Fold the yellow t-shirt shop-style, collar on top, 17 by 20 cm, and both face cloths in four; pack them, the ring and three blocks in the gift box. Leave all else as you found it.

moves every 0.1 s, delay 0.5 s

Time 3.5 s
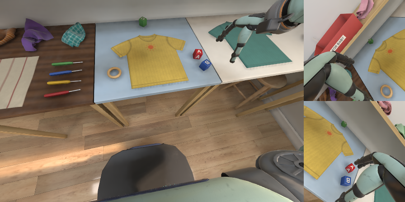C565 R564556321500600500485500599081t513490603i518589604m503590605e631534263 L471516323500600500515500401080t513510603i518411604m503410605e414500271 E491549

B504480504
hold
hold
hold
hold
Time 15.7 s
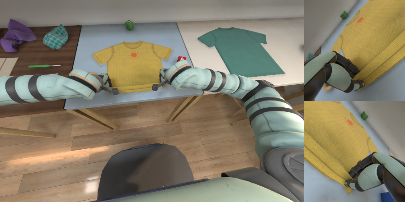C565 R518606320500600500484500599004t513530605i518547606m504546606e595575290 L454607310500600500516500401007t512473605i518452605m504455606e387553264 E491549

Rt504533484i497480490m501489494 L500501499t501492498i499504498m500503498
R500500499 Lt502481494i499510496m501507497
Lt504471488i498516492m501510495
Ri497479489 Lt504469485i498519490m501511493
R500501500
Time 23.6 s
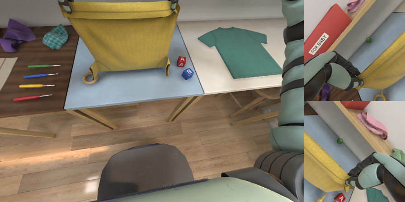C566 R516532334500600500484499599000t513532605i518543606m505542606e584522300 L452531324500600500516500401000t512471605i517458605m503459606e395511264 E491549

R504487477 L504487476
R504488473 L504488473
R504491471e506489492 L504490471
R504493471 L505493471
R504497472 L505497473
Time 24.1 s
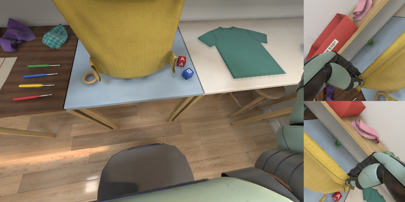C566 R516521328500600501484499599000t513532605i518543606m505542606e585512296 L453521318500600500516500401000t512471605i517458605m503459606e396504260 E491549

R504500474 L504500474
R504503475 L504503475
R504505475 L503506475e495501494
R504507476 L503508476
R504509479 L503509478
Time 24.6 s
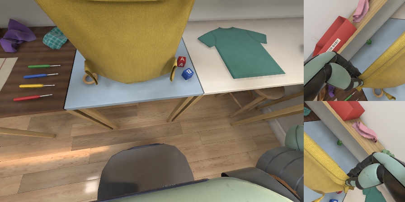C565 R519517314500600501484499599000t513532605i518543606m505542606e590505291 L455517304500600501516501401000t512471605i517458605m503459606e393498253 E491549

R503507483 L503507483
R502505488e502503501 L502505488
R501502494 L501502494
hold
R500499499
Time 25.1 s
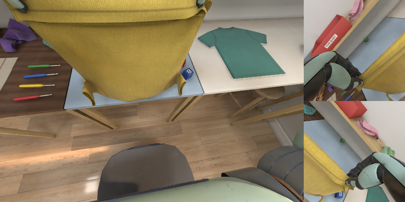C566 R521520301500600501484499599000t513532605i518543606m505542606e595502286 L457520291500600501516501401000t512471605i517458605m503459606e391497248 E491549

hold
hold
hold
hold
hold
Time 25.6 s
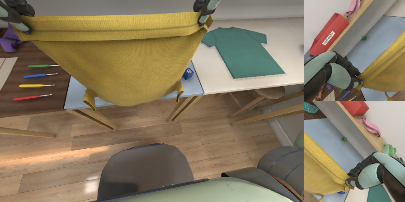C566 R521523297500600501484499599000t513532605i518543606m505542606e595502286 L458523287500600500516500401000t512471605i517458605m503459606e391497247 E491549

hold
hold
hold
hold
hold
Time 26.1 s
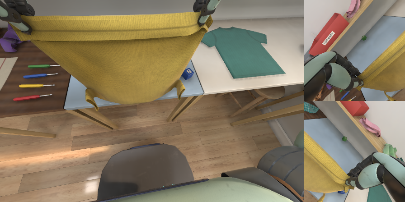C566 R521523297500600501484499599000t513532605i518543606m505542606e595502286 L458523287500600500516500401000t512471605i517458605m503459606e391497247 E491549

hold
hold
hold
hold
hold
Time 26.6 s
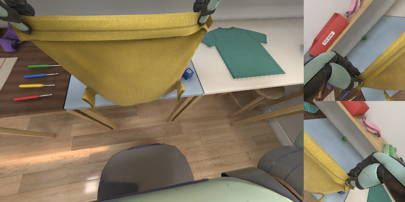C566 R521523297500600501484499599000t513532605i518543606m505542606e595502286 L458523287500600500516500401000t512471605i517458605m503459606e391497247 E491549

hold
hold
hold
hold
hold
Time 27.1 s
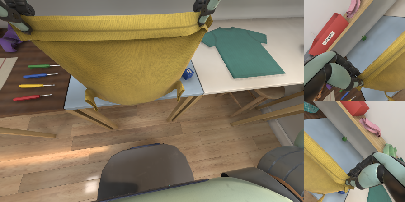C566 R521523297500600501484499599000t513532605i518543606m505542606e595502286 L458523287500600500516500401000t512471605i517458605m503459606e391497247 E491549

hold
hold
hold
hold
R499500502 L500500502
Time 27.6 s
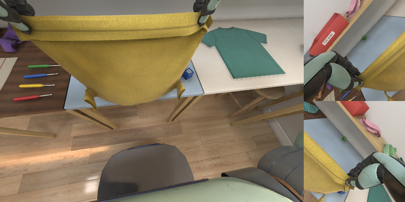C566 R521523297500600501484499599000t513532605i518543606m505542606e595502286 L458523287500600500516500401000t512471605i517458605m503459606e391497247 E491549

R499502507 L499502507
R498504512 L498505512
R498506516 L498507516
R497508518 L498508518
R497509519 L498509519
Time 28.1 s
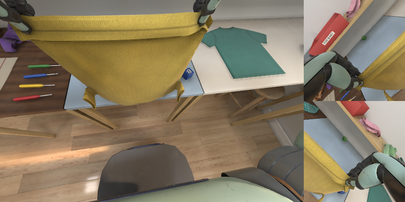C565 R521523298500600501484499599000t513532605i518543606m505542606e595502286 L458523287500600500516500401000t512471605i517458605m503459606e391497247 E491549

R497510519 L497509519
R497510519e494520513 L497510519
R497510518 L497511519
R497511518 L497511519
R497511518 L497511518
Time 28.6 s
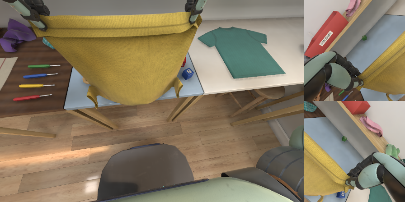C566 R520527306500600500484500599000t513532605i518543606m505542606e594507289 L456527295500600500516500401000t512471605i517458605m503459606e390500251 E491549

R498512517 L497512517502500500500
R498513516501500500500 L498512516
R498513516502500500500 L498513516502500500500
R498514516e494524509 L497514516
R497515516502500501500 L498514516502500500500
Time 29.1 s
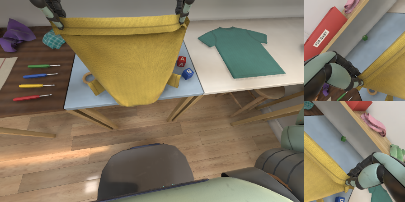C566 R518534318500600500484500599000t513532605i518543606m505542606e592517295 L454534308500600499516499401000t512471605i517458605m503459606e390507257 E491549

R497515516 L498515515502500500500
R498515515502500500500 L498515515502500500500
R498515514502500500500 L497515515502500500500e501519509
R498515514502500500500 L498516514502500500500
R498516515 L498516515502500500500
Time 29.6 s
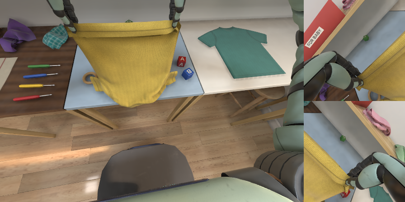C566 R517543328499600502484498599000t513532605i518543606m505542606e590528299 L453542318500600502516502401000t512471605i517458605m503459606e390514261 E491549

R497516515502500500500 L498515515
R498516515 L498515515502500501500
R498515515502500501500 L497515515
R498514515 L497515515502500500500
R497515515502500500500 L498515515502500500500
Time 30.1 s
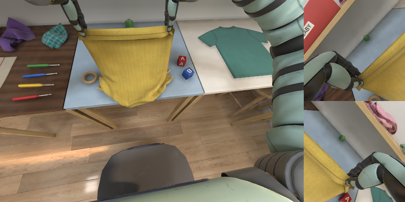C566 R515551336499600504484496599000t513532605i518543606m505542606e587537301 L452551326500600505516505401000t512471605i517458605m503459606e391522265 E491549

R497515515 L498515515502500500500
R498515515502500500500e492520500 L498515516502500500500
R498515516 L498515516
R498514516502500501500 L498515515502500500500
R498514515502500501500 L498515515
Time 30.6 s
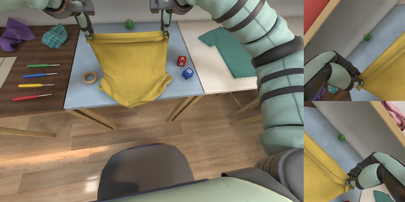C566 R514561346499600507484493599000t513532605i518543606m505542606e585547302 L450561336499600507515507401000t512471605i517458605m503459606e392529268 E491549

R498515515 L497514515502500500500
R497515515502500500500 L497514515502500501500
R497515515 L497514516502500501500
R498514515502500501500 L498515516502500500500
R498514515502500501500 L498515515
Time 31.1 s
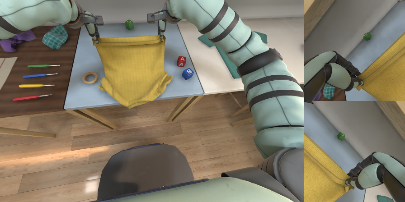C566 R512570355499600509484491598000t513532605i518543606m505542606e581556302 L449570345499600510515510402000t512471605i517458605m503459606e394537271 E491549

R499514515502500500500 L498513514502500500500
R498513513502500500500 L498512513
R499509509 L499509510502500500500
R499505506 L499505506
R499501502 L500502502
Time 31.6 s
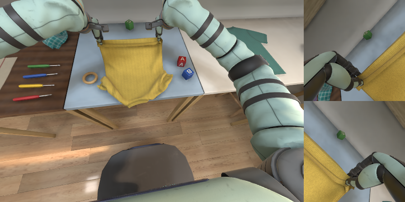C566 R511579364498599511484488598000t513532605i518543606m505542606e578561302 L447579354498599512515512402000t512471605i517458605m503459606e397543274 E491549

hold
hold
R501498499
hold
hold
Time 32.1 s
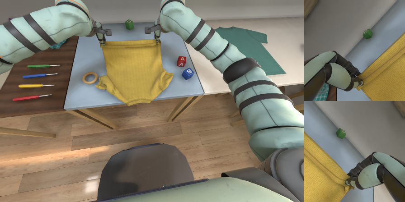C566 R510584370498599513484487598000t513532605i518543606m505542606e576563302 L446584360498599514515514402000t512471605i517458605m503459606e399546275 E491549

hold
hold
L500497499
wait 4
R500500501 L500501501
R499503504 L499504503
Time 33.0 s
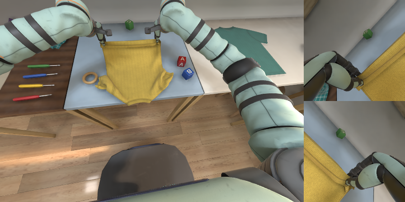C566 R510584370498599513484487598000t513532605i518543606m505542606e576563302 L446584360498599514515514402000t512471605i517458605m503459606e399547275 E491549

R499507507 L499507506499500500500
R499510509 L499509510
R498512511499500500500 L498512512
R498512513 L498513512499500500500
R498512513 L498512512
R498512512500500500500 L498512513
R498512513 L498512513500500501500
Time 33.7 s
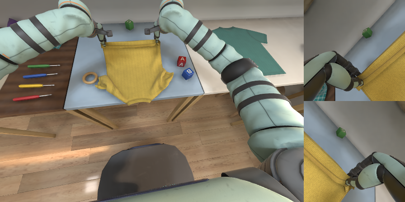C566 R509588373498599513484487598000t513532605i518543606m505542606e574564302 L446588363499599513515513402000t512471605i517458605m503459606e401548277 E491549

R498512513500500500500 L498512513499500501500
R498511514499500500500 L498511513499500500500
R498510514 L498511513499500500500
R498510513499500500500 L498510513499500500500
R499508511499500500500 L498508512499499500500
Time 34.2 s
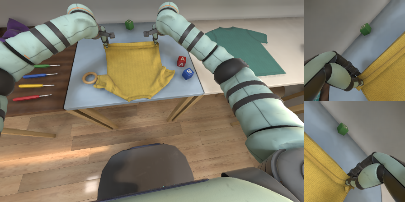C566 R508596381498599511485489598000t513532605i518543606m505542606e567565303 L445596371498599511515511402000t512471605i517458605m503459606e408552280 E491549

R499505508499500500500 L498506509499499500500
R499504505 L499503505
R500501502 L500500502
hold
hold
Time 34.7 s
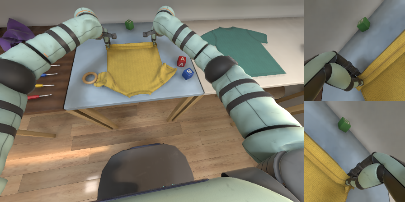C566 R507602388498600508484492598000t513532605i518543606m505542606e560564304 L443602378498600508515508402000t512471605i517458605m503459606e415555283 E491549

hold
hold
hold
hold
hold
Rt503527487i498483492m499492495 L500497499t504473488i499515493m501509495
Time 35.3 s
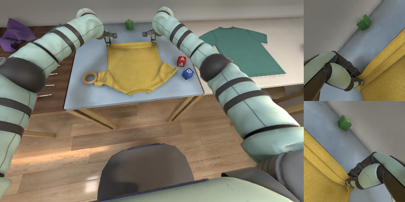C566 R506604391499600507484492598000t513532605i518543606m505542606e555562304 L443604381498600507516507402000t512471605i517458605m503459606e420555285 E491549

R501497499t501509496i499501500m499505499 L500496500t502490496i500500499m500495499
R501494500t500487500i500518501m499520500 L501494500t501511500i500484501m500483500
R500493499t500479500i500523499m500524500 L501493499t501518500i500479501m501480500
R500491498t500475500i500523498m500521500 L500491498t500521500i500480499m501482499
R501490498t500485499i500512498m500510499 L500490497t500513500i500486499m501487499
R501490497t500495499 L500490498t500504500i500494499
R500490497 L500490498
R500490498 L501491498m500499500
R500491497 L501491497
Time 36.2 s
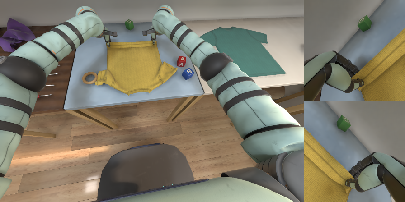C566 R507602391499600507484492598027t512521605i518559606m503561606e555561304 L443602381498600507516507402025t513481605i517442606m503443606e421554285 E491549

R501491496 L500491496
R501491496 L500491495
R501492495 L501492495
R501492494 L501492495
R502492494 L501492494
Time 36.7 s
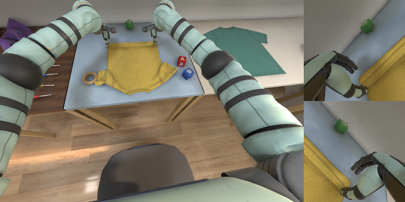C566 R507598391499600508484492598043t513511604i518567605m503567605e555560304 L443598381498600507516507402042t513488605i517434605m504433605e420552285 E491549

R501492493 L501492493
R501492493 L501492493
R502492493 L501492493
R502492493 L501493492
R501493493 L502494492
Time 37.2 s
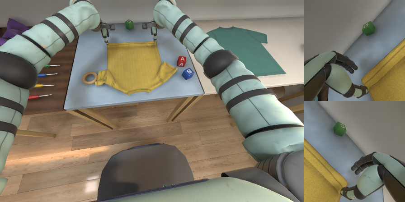C566 R507594390499600508485492598043t513511604i518567605m503567605e558560305 L443594380498600507516507402042t513488605i517434605m504433605e417551284 E491549

R501495494 L501494494
R501496495 L500495496
hold
hold
hold
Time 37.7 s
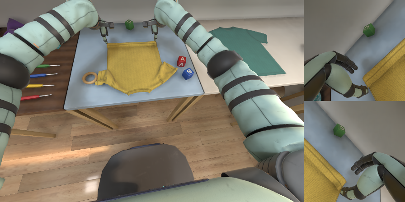C566 R507591387499600508485492598043t513511604i518567605m503567605e561560305 L444591377498600507516507402042t513488605i517434605m504433605e414550283 E491549

R500498498 L501498497
R500498496 L501498496e502497501 B501500500
R501498495 L500498496 B503500500
R501498495 L501498495 B504500500
R501499494 L501500494 B505500500
R501499492 L501499492 B507500500
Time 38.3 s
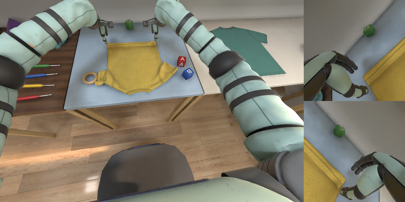C566 R508590386499600508484492598043t513511604i518567605m503567605e562560304 L444590376498600507516507402042t513488605i517434605m504433605e413550283 E491549

R502498490 L502498490 B508500500
R502498490 L502498490 B509500500
R502498488e506500500 L502498489 B511500500
R502499487 L502498487 B512500500
R503499487 L502499487 B512500500
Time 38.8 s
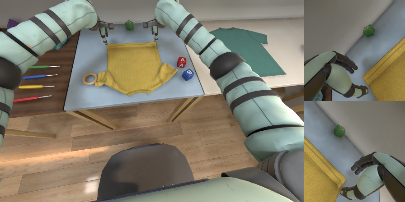C566 R508590384499600508484492598043t513511604i518567605m503567605e563561304 L444590374498600507516507402042t513488605i517434605m504433605e411549282 E491549

R503499486499500500500 L502499486 B513500500
R503498485 L502498485 B514500500
R503498484 L503498484 B515500500
R502498484 L503498484499501499500 B515500501
R503498484 L503498484 B516500501
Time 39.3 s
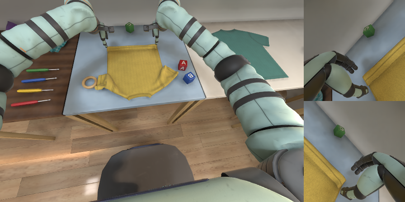C566 R509591378499600508485492598043t513511604i518567605m503567605e570563304 L445590368498600507516508402042t513488605i517434605m504433605e406549280 E491549

R503498482 L503498482 B516499500
R503499483 L503499483 B516499500
R504499483 L504499483 B517500500
R503498482 L503498483 B517500500
R502498483 L502499483 B517500500
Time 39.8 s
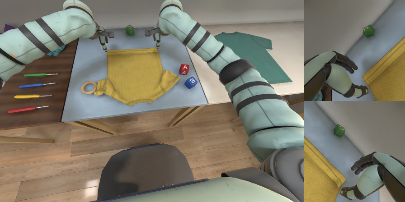C566 R510590370498600507485492599043t513511604i518567605m503567605e575565302 L446590360499600507515507401042t513488605i517434605m504433605e401549277 E491549

R503498483 L502498483 B516500500
R503498483 L503498483 B516500500
R503498483 L503498483 B516500500
R503499484 L502499485 B515500500
R502499485 L503499486 B514500500
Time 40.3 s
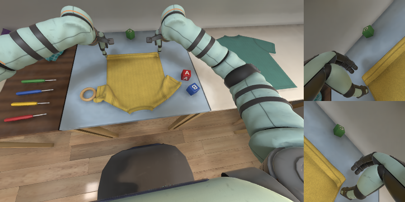C566 R512590361498600507485492599043t513511604i518567605m503567605e580567300 L448590351499600507515507401042t513488605i517434605m504433605e396549274 E491549

R502498486 L503498486 B514500501
R502498486 L502498486 B513500501
R502499487 L502499487 B511500500
R502498488500501500500 L502498488 B511500500
R502498489 L502498489e499496499 B510500500
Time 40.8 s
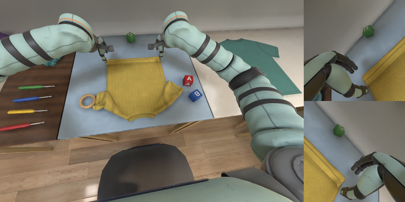C566 R513591352498600507485492599043t513511604i518567605m503567605e585569298 L449591343499600507515507401042t513488605i517434605m504433605e393548271 E491549

R501499491 L502499492 B508500500
R501498492 L502498492 B507500500
R501498493 L501498492 B506500500
R501498495 L501498495 B505500500
R501498496 L501498496 B503500500
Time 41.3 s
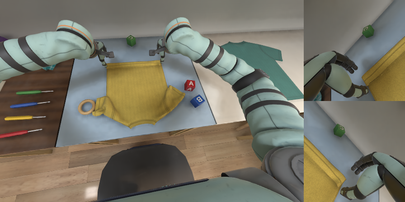C566 R514590347498600508485492599043t513511604i518567605m503567605e587569297 L450590337499600507515507401042t513488605i517434605m504433605e391548269 E491549

B502500500
hold
R500498498
hold
hold
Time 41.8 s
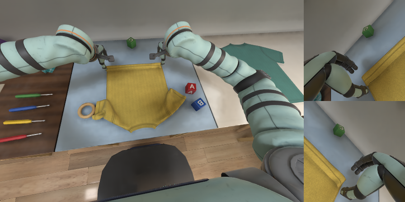C566 R515591343499600507485492599043t513511604i518567605m503567605e588569296 L451591333499600507515507401042t513488605i517434605m504433605e390547268 E491549

R499500499501500500500 L501500500501500500500
R497503500503500500500 L503503500503500500500
R494506501505500501500 L504506501505500501500
R492507501506500501500 L505508502507500501500
R491508500507500501500 L506509503508500501500
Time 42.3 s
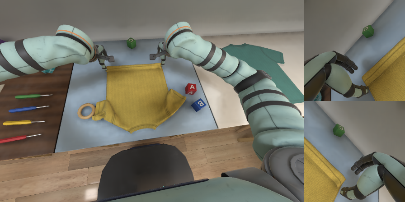C565 R515591343499600507485492599043t513511604i518567605m503567605e588569296 L451591333499600507515507401042t513488605i517434605m504433605e390547268 E491549

R491509500508500501500 L506509503508500501500
R491510501509500501500 L506510503508500502500
R490510501508499501500 L507510503508500502500
R492510502507499501500 L507510503508500501500
R493509501507500501500 L505508503507500501500
